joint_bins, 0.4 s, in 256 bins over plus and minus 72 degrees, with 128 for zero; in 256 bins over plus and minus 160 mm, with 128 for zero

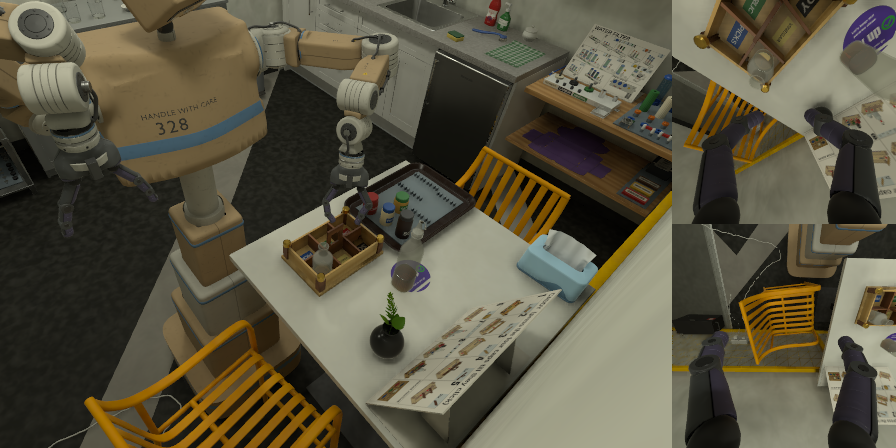R joints 157 29 -131 107 -73 52 65, 337 -279 1406, 0 0 -100, 0 100 0, 126, tips 0 -74 146, 0 74 147. L joints 99 36 -97 102 -71 0 24, 446 198 1193, 21 -19 -96, 69 73 0, 48, tips 0 32 146, 0 -32 147. Torso joints 748. Base. Camera 976 -337 1947, -50 48 -72, 64 77 6

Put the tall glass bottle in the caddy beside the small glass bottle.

128 128 128 128 128 128 128 255 128 128 128 128 128 128 139 136 122 101 128 146 96 97 128 128 128 128 128 128 127 128 128 128
